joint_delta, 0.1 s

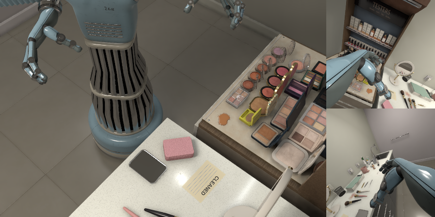R joints 98 60 -57 137 -137 93 -27, 514 5 285, 41 77 -49, 89 -47 0, 108, tips 16 23 126, 25 155 127, 7 155 127, -11 156 122, -28 156 103. L joints -41 94 101 138 70 -103 138, 365 405 361, 84 -25 -47, -24 -97 9, 108, tips 16 -23 126, 25 -155 127, 7 -155 127, -11 -156 122, -28 -156 103. Torso joints 365. Camera 1083 351 934, -57 -6 -82, -11 99 0

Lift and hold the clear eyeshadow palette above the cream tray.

R500499500499500500500500 L501500499500499501500500
